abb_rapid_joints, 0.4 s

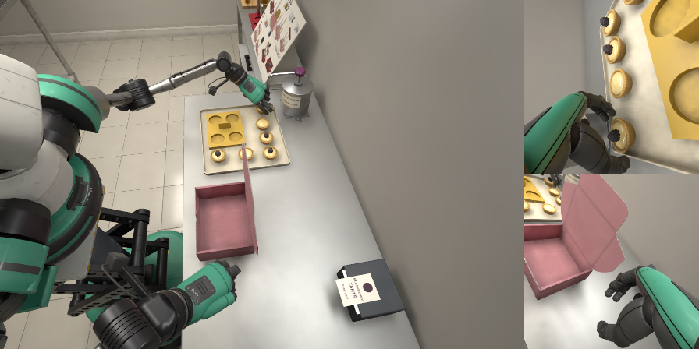R joints 76 94 -49 132 100 -63 12, 408 -248 176, 1 9 -100, 86 50 5, 38, tips 15 20 124, 24 73 125, 6 74 125, -10 40 66, -22 39 60. L joints 40 51 -9 83 67 -67 -70, 617 434 38, 43 32 -84, -53 85 5, 64, tips 15 -7 124, 24 -87 126, 7 -87 125, -10 -40 66, -21 -39 60. Torso joints 229. Base. Camera 470 -378 740, 11 56 -82, 99 -16 3
T_ROB_R: MoveAbsJ [76.0,93.5,-48.9,131.8,100.1,-63.2,12.0], vmax, fine, tool0;
T_ROB_R: g_MoveTo 38.2;
T_ROB_R: Set_thumb [15.2,20.1,124.1];
T_ROB_R: Set_index [23.6,73.0,125.5];
T_ROB_R: Set_middle [6.0,73.7,125.0];
T_ROB_R: Set_ring [-9.9,40.0,66.3];
T_ROB_R: Set_little [-21.6,39.1,59.7];
T_ROB_L: MoveAbsJ [39.5,50.8,-8.9,83.2,67.1,-67.3,-69.9], vmax, fine, tool0;
T_ROB_L: g_MoveTo 64.2;
T_ROB_L: Set_thumb [15.0,-7.3,124.4];
T_ROB_L: Set_index [23.9,-86.6,125.5];
T_ROB_L: Set_middle [6.7,-86.6,125.3];
T_ROB_L: Set_ring [-9.7,-40.1,66.3];
T_ROB_L: Set_little [-21.5,-39.1,59.7];
Set_torso [228.9];
Set_base [0.0,0.0,0.0];

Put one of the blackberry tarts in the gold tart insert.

T_ROB_R: MoveAbsJ [76.0,93.2,-48.8,131.7,99.9,-63.3,12.2], vmax, fine, tool0;
T_ROB_R: g_MoveTo 38.3;
T_ROB_R: Set_thumb [15.3,20.0,124.1];
T_ROB_R: Set_ring [-9.8,40.1,66.7];
T_ROB_R: Set_little [-20.5,39.1,59.7];
T_ROB_L: MoveAbsJ [39.7,50.0,-9.3,81.0,67.0,-66.2,-71.8], vmax, fine, tool0;
T_ROB_L: g_MoveTo 63.3;
T_ROB_L: Set_thumb [15.1,-8.7,124.4];
T_ROB_L: Set_index [23.8,-85.7,125.5];
T_ROB_L: Set_middle [6.7,-85.2,125.3];
T_ROB_L: Set_ring [-9.8,-40.0,66.7];
T_ROB_L: Set_little [-20.5,-39.1,59.7];
Set_base [0.1,0.1,0.0];
